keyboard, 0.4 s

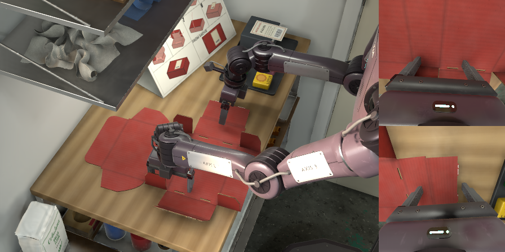R 119 1285 1184, -11 99 -3, 33 6 94, 100. L -55 1300 912, 0 100 0, 94 0 -33, 105. Base. Camera 2135, 0 76 66, 100 0 0

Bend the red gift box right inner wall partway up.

R> f1 w1
